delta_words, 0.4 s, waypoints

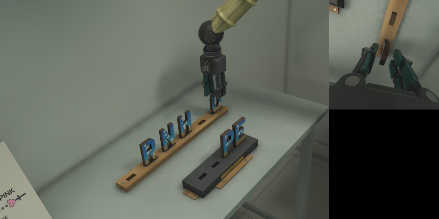R 97 738 1249, 0 100 0, -73 1 68, 40. Camera 1704, -7 54 84, 99 12 0

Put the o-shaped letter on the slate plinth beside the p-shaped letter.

R right 1 down 28 near 1 tipaway 0
